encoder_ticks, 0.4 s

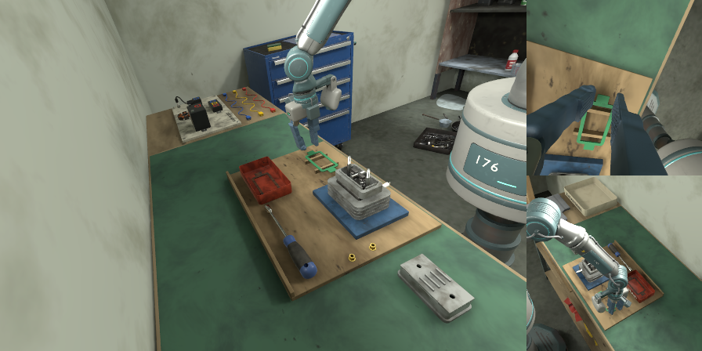R joints 42 46 98 -5 41 -122, 432 -384 895, -11 1 -99, -99 10 11, 31. Torso joints 243. Base. Camera 862 238 1317, -29 -77 -57, -87 46 -16
2528,2572,3158,1986,2517,658,31,243,0,0,2048

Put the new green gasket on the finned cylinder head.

2528,2596,3149,1985,2505,666,31,243,0,0,2048
